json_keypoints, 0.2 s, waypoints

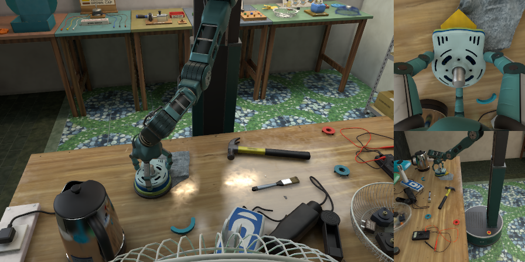R 511 -271 62, -3 3 -100, 53 85 1, 106, tips 0 -63 153, 53 30 153, -52 30 153. Base. Camera 1243 -148 766, -81 3 -59, 5 100 0
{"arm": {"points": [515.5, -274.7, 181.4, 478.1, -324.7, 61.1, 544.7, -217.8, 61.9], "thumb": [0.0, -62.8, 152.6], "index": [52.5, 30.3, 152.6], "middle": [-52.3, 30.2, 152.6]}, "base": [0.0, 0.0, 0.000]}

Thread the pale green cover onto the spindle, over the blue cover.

{"arm": {"points": [515.5, -274.7, 181.4, 482.1, -318.4, 61.1, 540.7, -224.2, 61.8], "thumb": [0.0, -58.3, 152.6], "index": [47.5, 25.8, 152.6], "middle": [-47.3, 25.7, 152.6]}}
